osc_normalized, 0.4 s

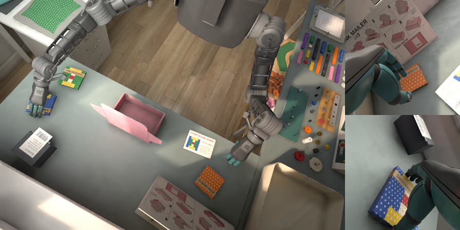R 670 -568 788, 15 -31 -94, 94 34 3, 96, tips 15 -23 117, 21 114 119, 4 115 120, -12 116 117. L 506 340 953, 6 0 -100, -98 21 -6, 33, tips 15 -23 124, 21 -71 125, 4 -71 125, -12 -72 121. Base. Camera 802 80 1814, -36 -5 -93, -44 89 13

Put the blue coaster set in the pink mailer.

[0.006, 0.000, 0.005, 0.000, 0.000, 0.000, -1.00, 0.002, 0.065, 0.025, -0.003, -0.025, 0.011, 0.000, -0.012, 0.003, 0.000, -0.040, 0.010, 0.000, 0.000, 0.000, 0.000, 0.000, 0.000, 0.30, 0.000, 0.000, 0.000, 0.000, 0.000, 0.000, 0.000, 0.000, 0.000, 0.000, 0.000, 0.000, 0.000, 0.000, 0.000]
